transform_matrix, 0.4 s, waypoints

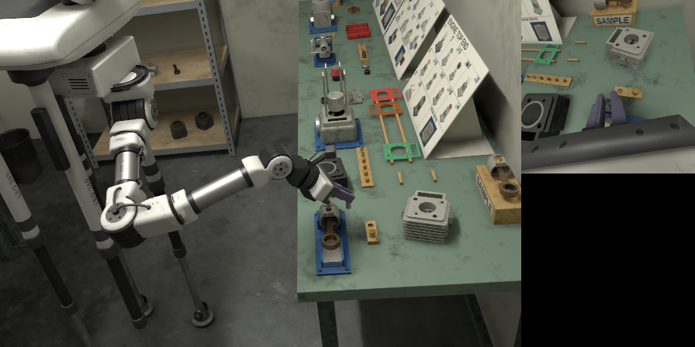R 810 -70 106, 60 40 -69, 56 -83 0, 12. Base. Camera 1020 -1065 912, -32 75 -57, 95 29 -15
matrix: 0.573 0.559 0.599 0.810 0.390 -0.829 0.400 -0.070 0.721 0.004 -0.693 0.106; gripper: 0.012
base: 0.000 0.000 0.000

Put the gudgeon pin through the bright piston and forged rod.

matrix: 0.614 0.478 0.628 0.761 0.330 -0.878 0.346 -0.071 0.717 -0.005 -0.697 0.104; gripper: 0.000
